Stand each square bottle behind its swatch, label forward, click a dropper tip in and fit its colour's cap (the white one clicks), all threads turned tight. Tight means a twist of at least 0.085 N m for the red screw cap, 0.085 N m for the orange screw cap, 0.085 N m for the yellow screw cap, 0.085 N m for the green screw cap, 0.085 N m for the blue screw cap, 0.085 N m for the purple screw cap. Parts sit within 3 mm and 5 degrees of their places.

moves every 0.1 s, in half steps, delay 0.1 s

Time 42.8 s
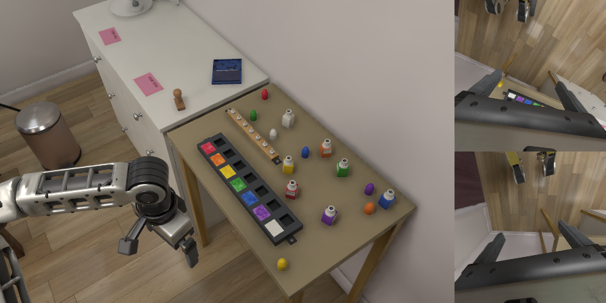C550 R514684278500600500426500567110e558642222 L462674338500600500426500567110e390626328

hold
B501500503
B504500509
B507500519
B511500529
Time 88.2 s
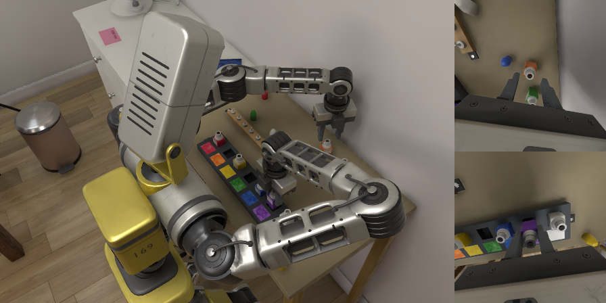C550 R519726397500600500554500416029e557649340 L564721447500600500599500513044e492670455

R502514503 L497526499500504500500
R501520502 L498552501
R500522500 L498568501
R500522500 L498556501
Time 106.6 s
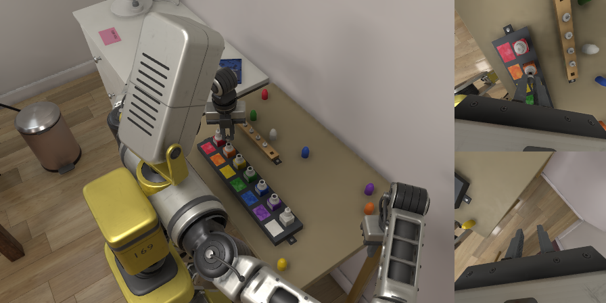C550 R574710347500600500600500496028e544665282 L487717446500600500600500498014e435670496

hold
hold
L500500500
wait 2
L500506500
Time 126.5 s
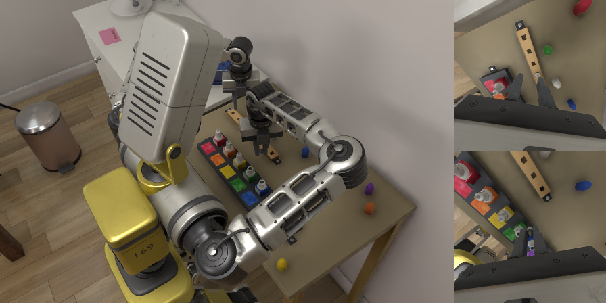C550 R511714425501600501599499513013e549648364 L500716475499600500600501498029e432672496

R498510436 L518562484
R499512463 L506536494
R499514482 L500514500
R500514493
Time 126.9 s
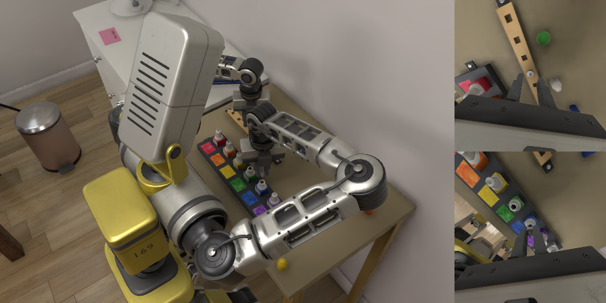C550 R511715410500600500599500513013e553648353 L506728471500600500600500498029e438677495

R502510499
L500500500
R500502500
hold
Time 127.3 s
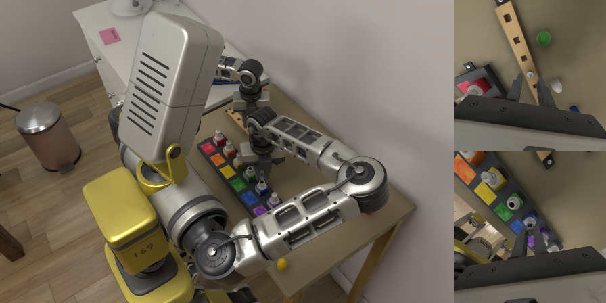C550 R511717409500600500599500513013e554649353 L506729471500600500600500498029e438677495

hold
hold
R499508503 L500514500
R499516503 L500528500
R500518500 L500534500e500504500
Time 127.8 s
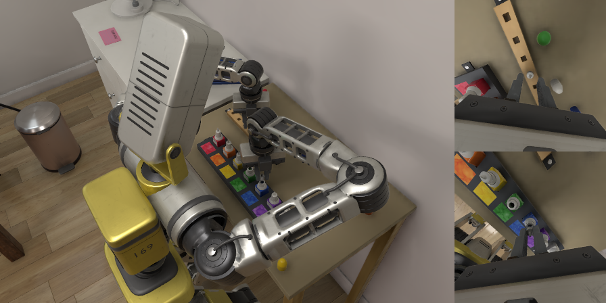C550 R511719409500600500599500513013e554649353 L506731471500600500600500498029e438678495

R500516500 L500532500500500500471
R500518500 L500520500
R500520500
R500526500 L500510500
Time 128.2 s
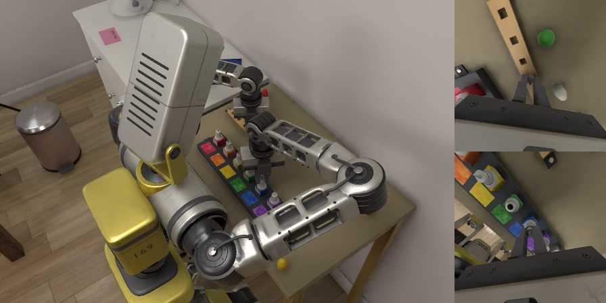C550 R511722409500600500599500513013e554651354 L506735471500600501600500498014e438679495

R500528500
R500522500
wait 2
R500512500
R500504500498500501515
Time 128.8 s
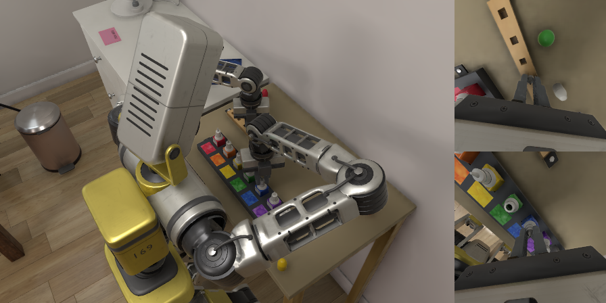C550 R511723409500600501599500513013e554652354 L506735471500600501600500498013e438679495

R500502500
hold
hold
R501496502 L498506501
R501488502 L498492501
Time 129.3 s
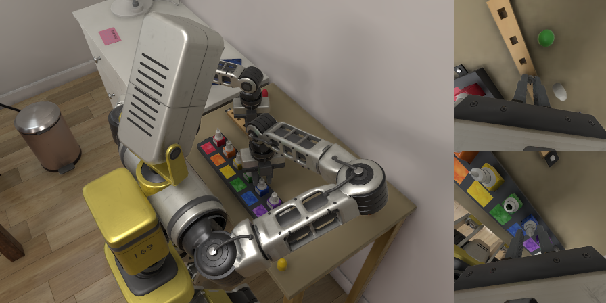C550 R511723409500600500599500513028e554652354 L506735471500600501600500498014e438679495

R503478501500496500500 L499472498
R516460500500490500500 L500436484
R535448500500482500503 L499412461
R568458501500474500500 L498408427
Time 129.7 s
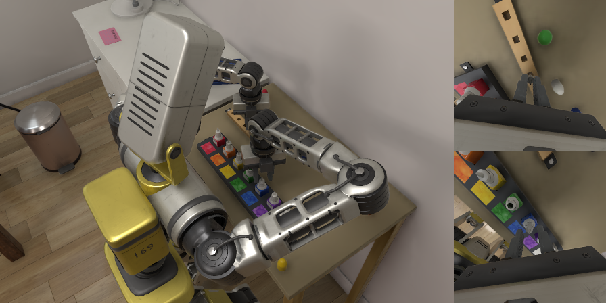C550 R512718409500600500599500516028e554650352 L506729470500600500600500499014e438676495

R596478500500466500500e517506450 L495418395
R619492500500458500500e517514447 L494448375
R629498501500450500505 L495478368
R634502501500448500500 L495498372e581484467
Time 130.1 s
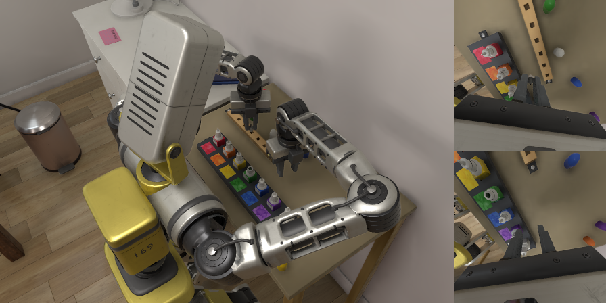C550 R531712409500600500592500540031e557651342 L504712449500600501600500498013e449669493

R634502501502448499503 L495506384
R634502501501450497500 L497514413
R632504502499454498500 L497520445
R629516504499462498500 L499522475
